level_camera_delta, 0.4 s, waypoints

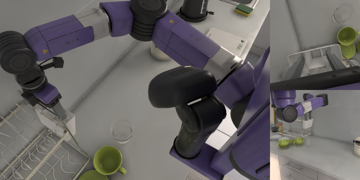R -273 590 338, 0 100 0, 83 0 -55, 66. Camera 1687, -1 82 58, 100 1 0

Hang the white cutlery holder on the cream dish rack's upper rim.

R528452506500500500500
